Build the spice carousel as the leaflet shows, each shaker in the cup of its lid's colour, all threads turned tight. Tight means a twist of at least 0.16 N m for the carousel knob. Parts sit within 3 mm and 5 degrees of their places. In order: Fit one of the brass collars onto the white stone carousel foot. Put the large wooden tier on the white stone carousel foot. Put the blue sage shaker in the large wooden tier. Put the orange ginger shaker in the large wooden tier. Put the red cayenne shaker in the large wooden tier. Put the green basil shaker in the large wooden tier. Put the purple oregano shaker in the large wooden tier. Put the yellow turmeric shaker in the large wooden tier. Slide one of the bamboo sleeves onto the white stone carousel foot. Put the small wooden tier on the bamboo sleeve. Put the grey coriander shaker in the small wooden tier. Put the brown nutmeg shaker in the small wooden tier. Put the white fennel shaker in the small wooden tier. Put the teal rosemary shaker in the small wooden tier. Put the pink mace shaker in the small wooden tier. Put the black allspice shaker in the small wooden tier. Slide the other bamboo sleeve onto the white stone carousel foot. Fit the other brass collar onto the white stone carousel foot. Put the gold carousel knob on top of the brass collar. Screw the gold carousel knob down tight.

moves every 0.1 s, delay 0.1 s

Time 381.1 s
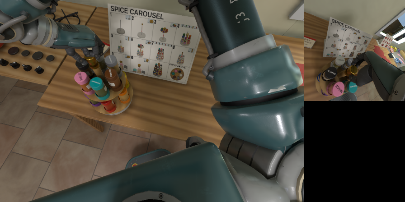C566 R450587327499600500581501558025t513526624i525567625m507566625r490541558l478541553e509515323 E483566

R499501501499557500500
R499501501499554500500t506519495r500501499l500501499e492512501
R500501501500535500500
hold
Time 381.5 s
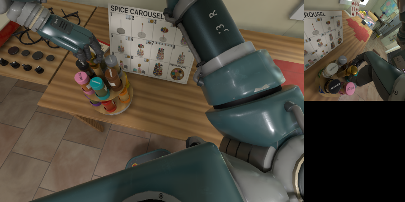C566 R450586327500600500599500485025t513526624i524567625m506566625r490541557l478542551e504524325 E483566

Rt507519495i498489497r499502499
hold
R500501501t505514497i498492498m500493498r500501500
Rt501505499i500497499m500498499r500499500
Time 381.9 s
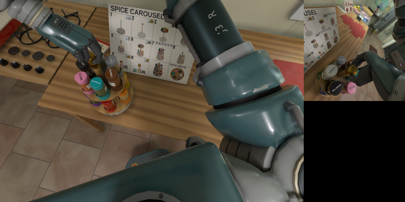C566 R450586327500600500598500481025t514526624i524567625m506566625r490543556l478542551e503524325 E483566

R500501501500501500500t499500500i501500500m500501500
Rt500499500i500501500m500501500r500499500
R500501500500497501500t500498500i500502500m500502500
R500501500500478501500t501498500i500503500m500502500
